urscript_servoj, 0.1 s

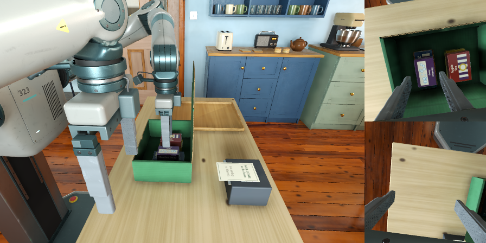R joints 120 56 -94 115 114 -102 60, 491 -311 236, 0 0 -100, 0 100 0, 128. L joints 117 11 -109 101 115 -73 82, 538 -24 120, 0 0 -100, -1 100 0, 60. Torso joints 544. Base. Camera 615 -571 497, -4 87 -50, 100 5 1
servoj([2.0997, 0.9829, -1.6339, 1.9997, 1.9968, -1.7875, 1.0546]) # right
rq_move(0) # right
servoj([2.0467, 0.1985, -1.9084, 1.7555, 2.0028, -1.2817, 1.4239]) # left
rq_move(136) # left
set_torso([0.544])
set_base([0.000, 0.000, 0.0000])

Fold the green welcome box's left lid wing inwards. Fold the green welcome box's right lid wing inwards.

servoj([2.0986, 0.9832, -1.6344, 2.0006, 1.9956, -1.7863, 1.0547]) # right
servoj([2.0556, 0.1949, -1.9165, 1.7515, 2.0135, -1.2772, 1.4163]) # left
